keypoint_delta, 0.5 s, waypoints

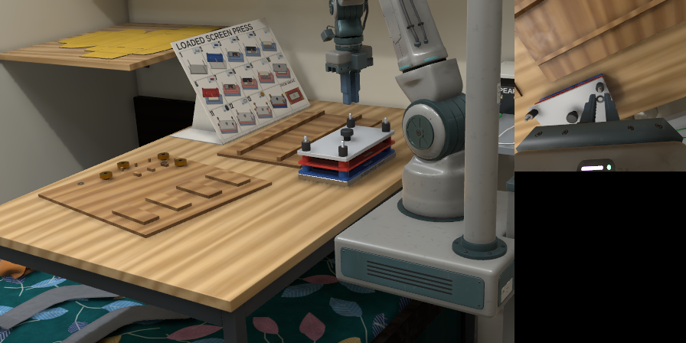R 192 481 1884, 1 100 0, 81 0 58, 15. Base. Camera 1461, -2 33 94, 100 7 0

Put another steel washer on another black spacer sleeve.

R497524504503500502496500497 B500500500
